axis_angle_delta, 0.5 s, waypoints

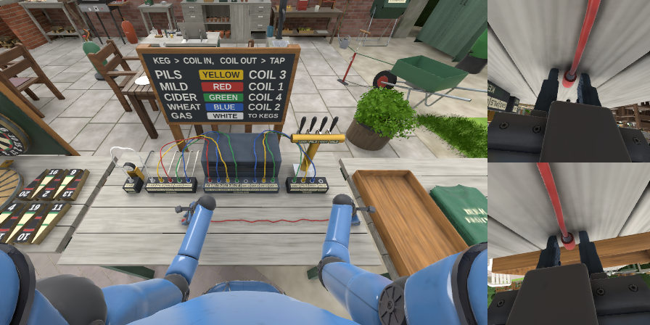R 440 -558 19, -3 -60 -80, 100 -5 0, 29. L 443 290 18, 0 60 -80, -100 0 0, 29. Base. Head 0 50. Camera 107 0 877, 64 0 -77, 0 -100 0

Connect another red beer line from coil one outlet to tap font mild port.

right position: 0.0 0.0 0.0; gripper: 0.0
left position: 0.0 0.0 0.1; gripper: 0.0
base: 0.0 0.0 0.0
head: 0.1 0.0
